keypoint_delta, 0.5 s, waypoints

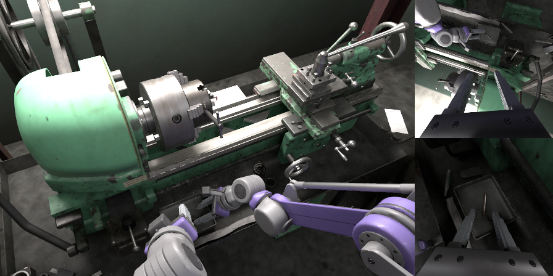R -11 940 418, -57 82 5, 9 0 100, 40. L -61 596 253, -10 77 63, -76 35 -54, 50. Camera 992, 1 79 61, 100 -2 0

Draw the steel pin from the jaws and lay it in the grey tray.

R545413462498500484501500514 L500500500
